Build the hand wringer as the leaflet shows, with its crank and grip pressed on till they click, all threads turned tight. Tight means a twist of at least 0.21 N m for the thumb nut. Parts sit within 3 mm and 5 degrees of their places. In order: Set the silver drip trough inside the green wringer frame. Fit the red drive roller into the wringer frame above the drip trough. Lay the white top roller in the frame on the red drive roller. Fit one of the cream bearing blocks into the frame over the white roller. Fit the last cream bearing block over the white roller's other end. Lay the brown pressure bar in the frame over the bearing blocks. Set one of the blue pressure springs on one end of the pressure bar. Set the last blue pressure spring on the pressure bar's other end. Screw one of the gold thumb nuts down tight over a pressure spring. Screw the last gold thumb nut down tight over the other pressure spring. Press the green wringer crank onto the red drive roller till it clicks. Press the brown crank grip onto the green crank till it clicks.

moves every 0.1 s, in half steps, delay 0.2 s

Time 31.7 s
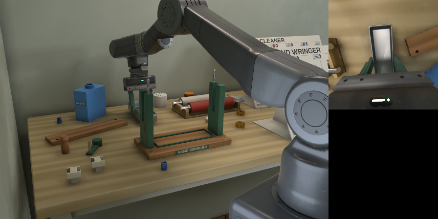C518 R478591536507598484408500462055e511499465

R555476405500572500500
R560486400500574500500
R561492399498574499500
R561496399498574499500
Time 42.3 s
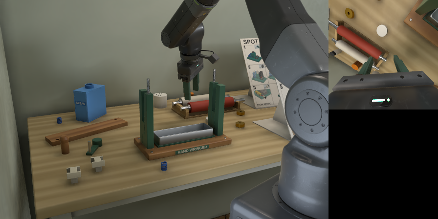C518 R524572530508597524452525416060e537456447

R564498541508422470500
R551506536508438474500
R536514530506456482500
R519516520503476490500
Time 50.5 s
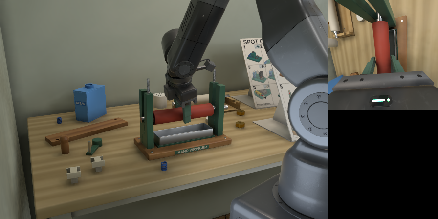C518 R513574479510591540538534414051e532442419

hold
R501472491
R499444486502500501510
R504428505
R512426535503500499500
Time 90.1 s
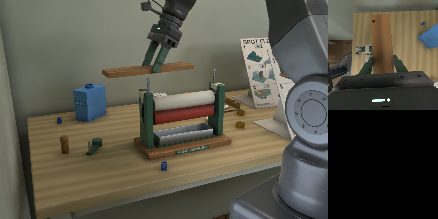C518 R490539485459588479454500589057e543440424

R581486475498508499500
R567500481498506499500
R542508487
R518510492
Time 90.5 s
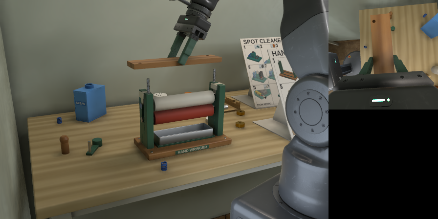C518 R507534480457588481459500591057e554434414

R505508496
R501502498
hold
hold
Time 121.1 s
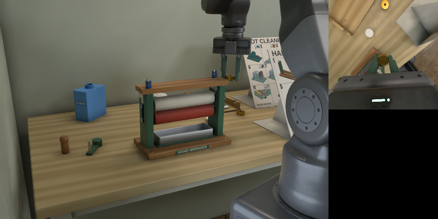C518 R550550503500600500595500468030e556439428

R460422470500480500500
R460450470500484500500
R460478473500488500500
R473498480499492502500
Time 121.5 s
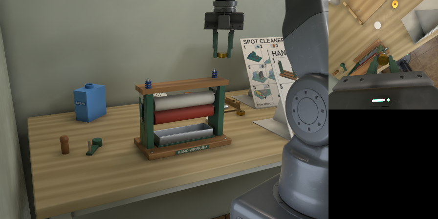C518 R542533497500600500599500484030e557434416

R488506489
R498506496
hold
hold
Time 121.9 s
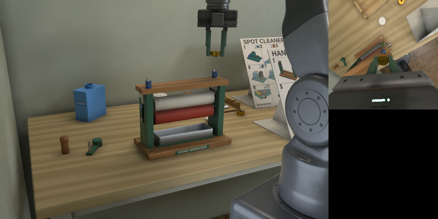C518 R537532494499600500599501488030e556433413

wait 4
R501520498501500498500
R502538497
R499538497
R499528497
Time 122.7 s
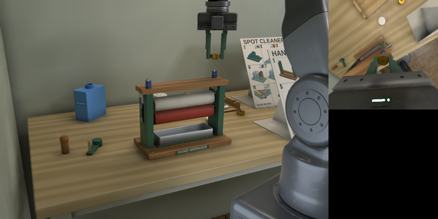C518 R537536494500600500599500488030e556433413

R501518498
R501510498
R502506497
R500504496500508500500
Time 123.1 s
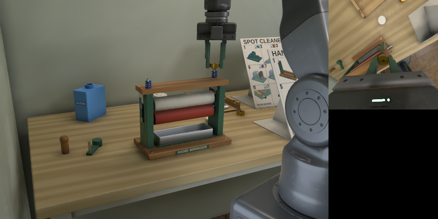C518 R537541494500600500599500488030e554434416

R499500497500548500500
R499500497500590500500
R499500497500610500500
R499500497500612500500
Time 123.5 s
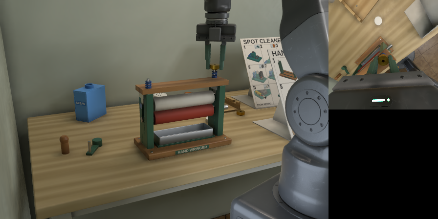C518 R537542494500600500594500465029e554435417

R499500497500614500500
R499500497500614500500
R499500497500614500500
R498500499500614500500
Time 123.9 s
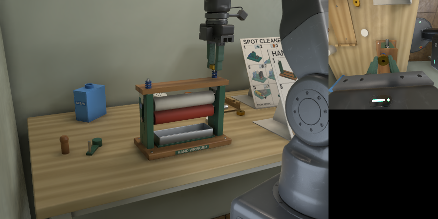C518 R537542494500600500535500407029e554435417

R498500499500614500500
R498500499500614500500
R498500499500614500500
R498500499500614500500
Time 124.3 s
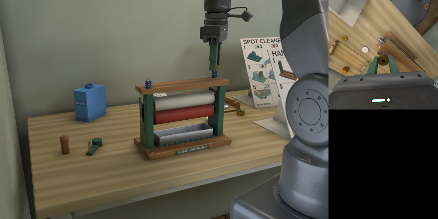C518 R537542494500600500453500412029e554435417

R500500500500614500500
R500500500500614500500
R501500498500614500500
R501500498500614500500
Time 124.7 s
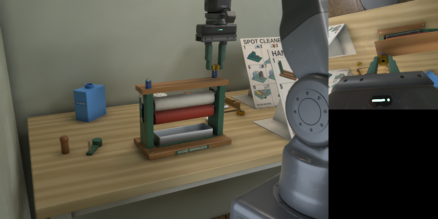C518 R537542494500600500403500478029e554435417

R501500498500614500500
R501500498500614500500
R501500498500614500500
R501500498500614500500
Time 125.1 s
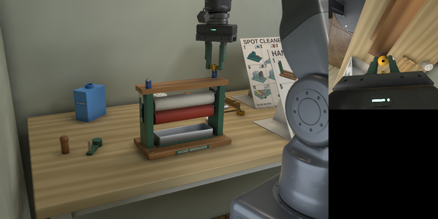C518 R537542494500600500419500559029e554435417

R501500498500614500500
R501500498500614500500
R501500498500614500500
R500500496500614500500
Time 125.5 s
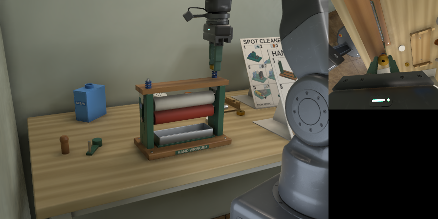C518 R537542494500600500491500600029e554435417

R500500496500612500500
R500500496500606500500
R500500496500566500500
R502500497500524500500
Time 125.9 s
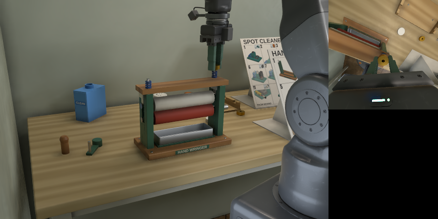C518 R537542494500600500561500579029e554435417

hold
hold
R502500497500500500512
hold
hold
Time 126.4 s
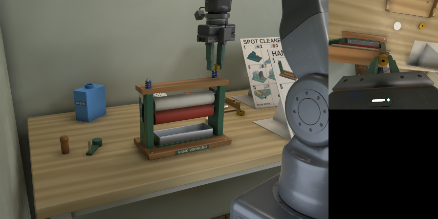C518 R537542494500600500582500558029e554435417

R499500497500498500500
R498498499500490500500
R500498500500452500500
R500496500500410500500
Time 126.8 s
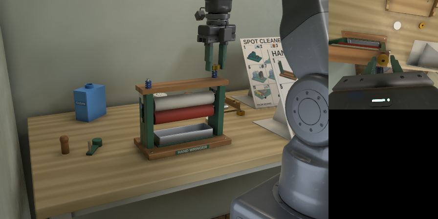C518 R537543493500600500582500558041e554435417

R500498500500390500500
R499498497500386500500
R499500497500384500500
R501498498500384500500
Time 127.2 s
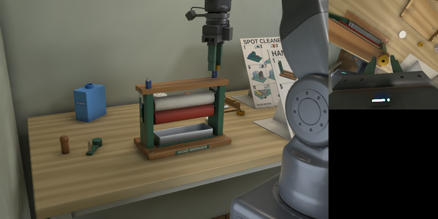C518 R537542494500600500538500592041e554435417

R501498498500386500500
R501498498500386500500
R499500497500384500500
R501500498500384500500
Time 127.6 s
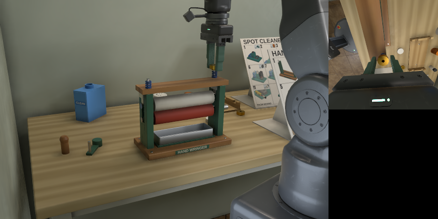C518 R537542494500600500455500589041e554435417

R501500498500386500500
R501498498500386500500
R499498497500386500500
R499498497500386500500
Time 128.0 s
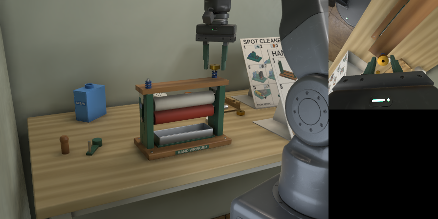C518 R537542494500600500403500524041e554435417

R501500498500386500500
R501500498500384500500
R501498498500384500500
R501498498500386500500
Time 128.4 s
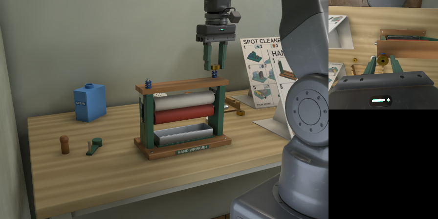C518 R537542494500600500419500442041e554435417

R501498498500386500500
R499500497500386500500
R499498497500386500500
R501498498500384500500
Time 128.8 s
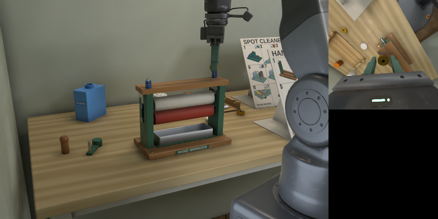C518 R537542494500600500480500402041e554435417

R501498498500384500500
R502500497500394500460
R501500498500434500500
R501500498502476501500
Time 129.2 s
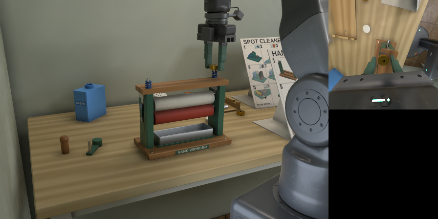C518 R537542494500600500562500421041e554435417

hold
hold
hold
hold
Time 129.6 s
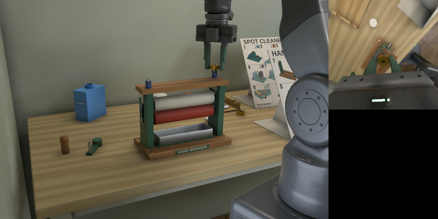C518 R537543494500600500588500452031e554435417

hold
R499498497500548500500
R499498497500596500500
R499498497500612500500
R501498498500614500500
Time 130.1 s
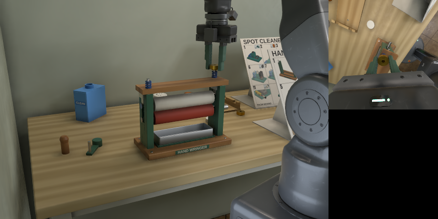C518 R537543494500600500574500432031e554435417

R501498498500616500500
R501498498500616500500
R499498497500614500500
R499496497500614500500
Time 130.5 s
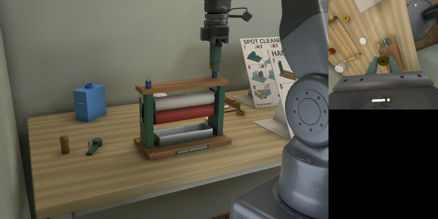C518 R537543494500600500497500400031e554435417

R499496497500614500500
R499496497500614500500
R499496497500616500500
R499496497500616500500
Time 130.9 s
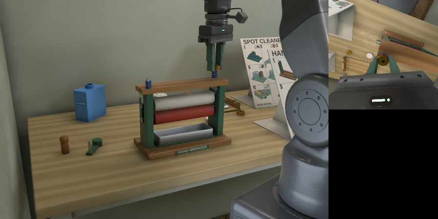C518 R537543494500600500423500437031e554435417

R499498497500614500500
R499498497500614500500
R499498497500614500500
R499498497500616500500
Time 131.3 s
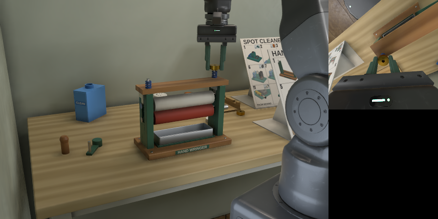C518 R537543494500600500402500517031e554435417

R499498497500616500500
R499498497500614500500
R499498497500614500500
R499498497500614500500
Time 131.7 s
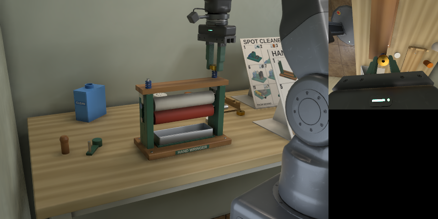C518 R537543494500600500440500580031e554435417

R499498497500614500500
R499496497500616500500
R499496497500616500500
R499496497500606500510
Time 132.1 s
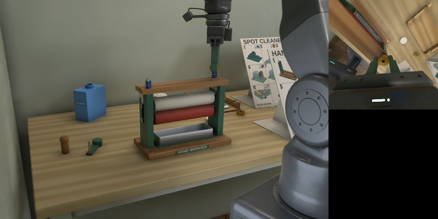C518 R537543494500600500532500595031e554435417

R499496497500566500500
R499496497500524500500
hold
R501500498
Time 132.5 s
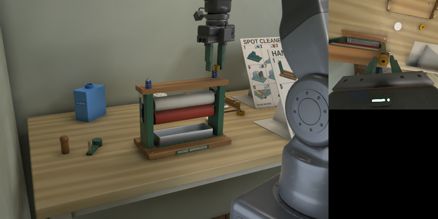C518 R537543494500600500581500559041e554435417

R501500498500500500500
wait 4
R501500498
hold
hold
hold
R501498498500452500500
R501498498500404500500
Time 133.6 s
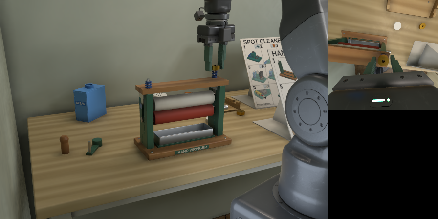C518 R537543494500600500581500559041e554435417

R501500498500388500500
R501500498500386500500
R501498498500386500500
R501498498500386500500
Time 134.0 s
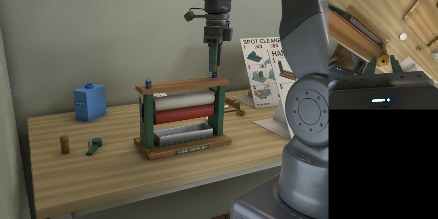C518 R537543494500600500538500593041e554435417

R499498497500384500500
R499500497500384500500
R501498498500386500500
R501498498500386500500
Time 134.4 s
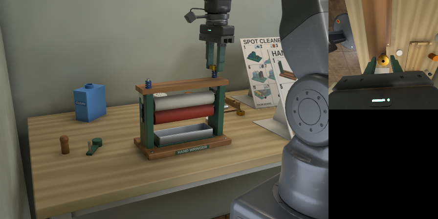C518 R537543494500600500445500583041e554435417

R501498498500386500500
R499500497500386500500
R501500498500386500500
R501498498500384500500
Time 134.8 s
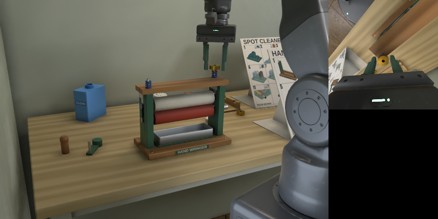C518 R537543494500600500403500524041e554435417

R501498498500384500500
R499498497500386500500
R499500497500386500500
R501500498500386500500
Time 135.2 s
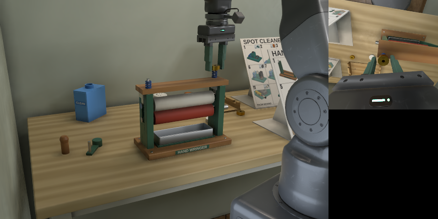C518 R537543494500600500426500433041e554435417

R501498498500386500500
R501498498500386500500
R501498498500386500500
R501500498500384500500
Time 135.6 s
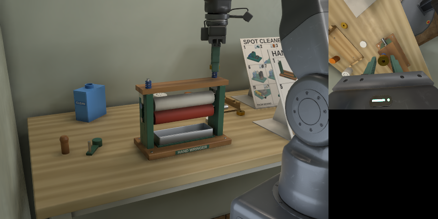C518 R537543494500600500491500400041e554435417

R499500497500384500500
R500498496500394500460
R502498497502434501500
R501498498502476501500
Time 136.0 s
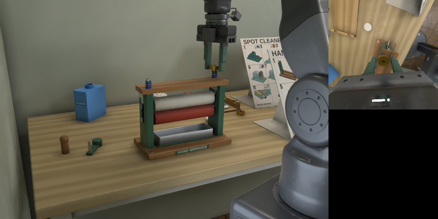C518 R537543494500600499577499436041e554435417

hold
hold
hold
hold
hold
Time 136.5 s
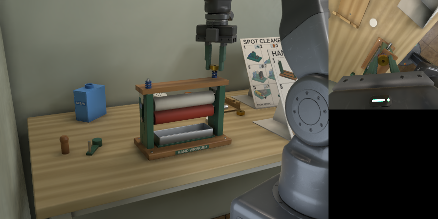C518 R537543494500600500588500452030e554435417

R501498498500548500500
R501498498500596500500
R501498498500612500500
R501498498500614500500
R501498498500614500500
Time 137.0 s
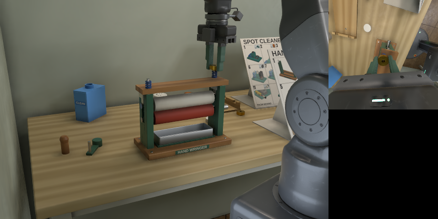C518 R537543494500600500558500418029e554435417

R501498498500614500500
R501498498500616500500
R501498498500616500500
R501498498500614500500
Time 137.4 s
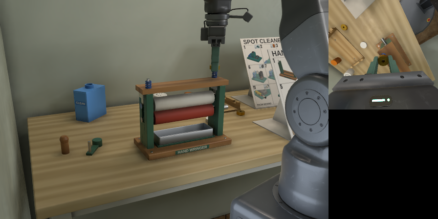C518 R537543494500600500476500403029e554435417

R501498498500614500500
R501498498500614500500
R501498498500616500500
R501498498500616500500
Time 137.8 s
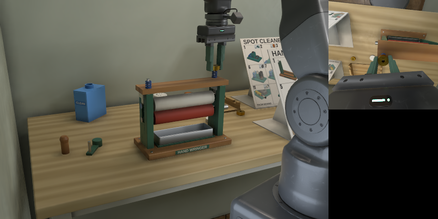C518 R537543494500600500411500455029e554435417

R501498498500614500500
R501498498500614500500
R501498498500614500500
R501498498500616500500
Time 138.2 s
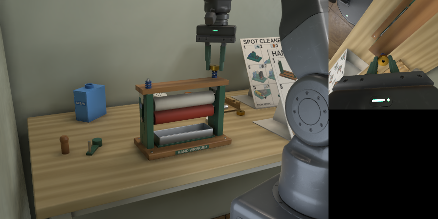C518 R537543494500600500407500538029e554435417

R501498498500616500500
R501498498500614500500
R501498498500614500500
R501498498500614500500
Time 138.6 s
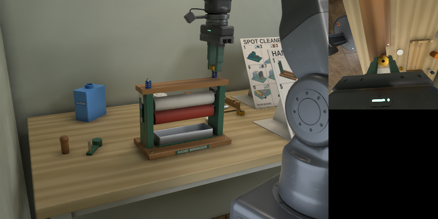C518 R537543494500600500469500595029e554435417

R501498498500616500500
R501498498500616500500
R501498498500606500512
R501498498500566500500
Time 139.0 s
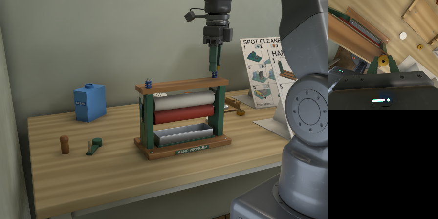C518 R537543494500600500552500586029e554435417

R501498498500524500500
hold
hold
hold
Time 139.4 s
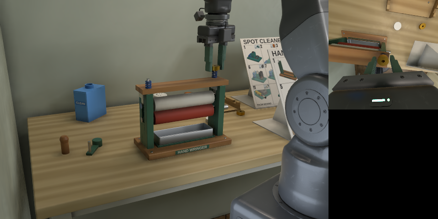C518 R537543494500600500581500558041e554435417

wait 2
R499500497500452500500
R499500497500406500500
R501498498500388500500
R501498498500386500500
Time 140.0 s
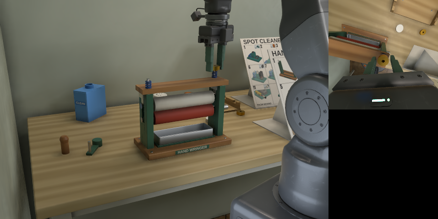C518 R537543494500600500565500576041e554435417

R501498498500384500500
R501500498500384500500
R501500498500386500500
R499498497500386500500
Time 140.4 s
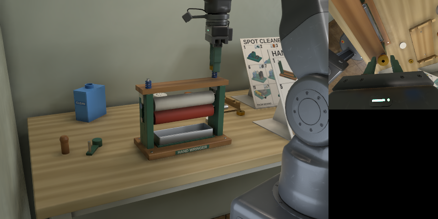C518 R537543494500600500485500599041e554435417

R499498497500386500500
R501498498500386500500
R501498498500386500500
R501498498500386500500
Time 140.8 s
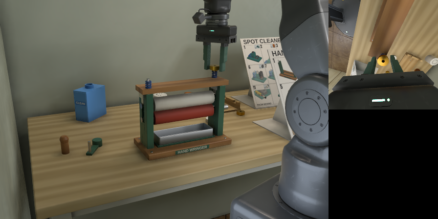C518 R537543494500600500421500562041e554435417

R501500498500384500500
R501500498500384500500
R499498497500386500500
R499498497500386500500
